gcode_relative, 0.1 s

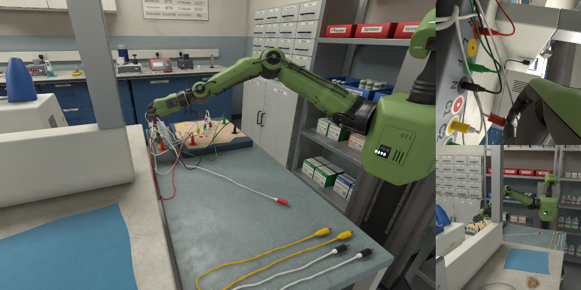R 661 -628 126, 41 -80 -44, 90 42 8, 0, tips 17 37 106, 19 52 108, 7 45 63, -10 43 56. Base. Camera 888 203 411, -49 -75 -45, -84 55 1

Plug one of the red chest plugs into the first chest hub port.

G91 G1 X0.3 Y-0.7 Z-0.6
